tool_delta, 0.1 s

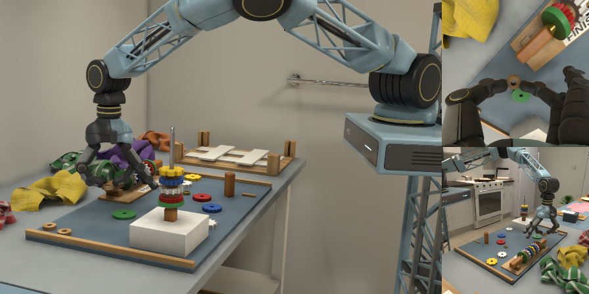R -269 390 1265, 0 100 1, 92 0 39, 21, tips 0 -27 158, 30 102 173, 0 18 161, -30 109 170. Camera 1243, 1 22 98, 100 -4 0

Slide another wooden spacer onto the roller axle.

R466511460500500486486t500504499i500499501m500495498r500502498
